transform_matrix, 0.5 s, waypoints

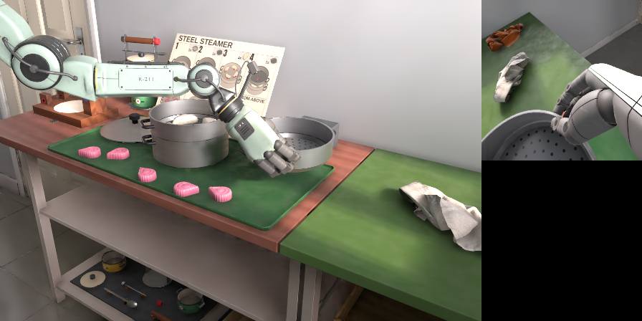R 431 -738 116, 62 -46 -63, -74 -60 -29, 0, tips 22 47 147, 28 64 145, 6 67 144, -16 61 138. Camera -498 -1016 558, 83 36 -43, 40 -92 1
matrix: 0.246 -0.742 0.623 0.431 -0.649 -0.604 -0.463 -0.738 0.720 -0.291 -0.630 0.116; gripper: 0.000; thumb: 0.022 0.047 0.147; index: 0.028 0.064 0.145; middle: 0.006 0.067 0.144; ring: -0.016 0.061 0.138

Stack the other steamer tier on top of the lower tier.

matrix: 0.216 -0.759 0.614 0.435 -0.663 -0.576 -0.478 -0.691 0.716 -0.304 -0.628 0.179; thumb: 0.026 0.075 0.133; index: 0.027 0.053 0.139; middle: 0.006 0.058 0.140; ring: -0.015 0.057 0.136
